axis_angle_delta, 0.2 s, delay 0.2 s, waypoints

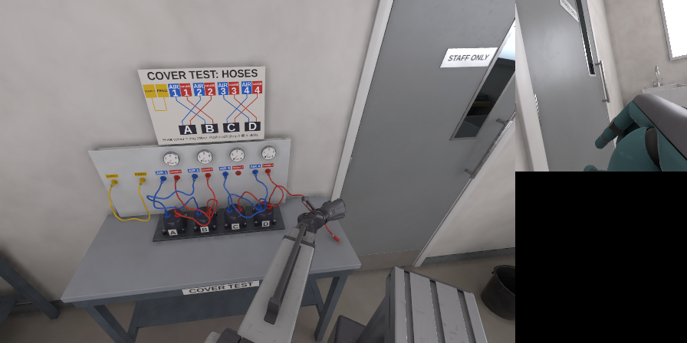R 12 -728 1008, 11 -87 -48, -85 -33 41, 8, tips 15 29 122, 16 67 123, 6 36 87, -9 31 78, -18 32 71. Base. Head -64 35. Camera -10 90 1696, 35 -74 -58, -90 -43 0

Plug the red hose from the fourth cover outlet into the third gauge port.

position: -0.8 5.0 -1.5; rotation: -0.12 -0.68 -0.72 29.0; thumb: 0.0 0.0 0.0; index: 0.0 0.0 0.0; middle: 0.0 0.0 0.0; ring: 0.0 0.0 -0.1; little: 0.0 0.1 0.0
base: 0.0 0.0 0.0
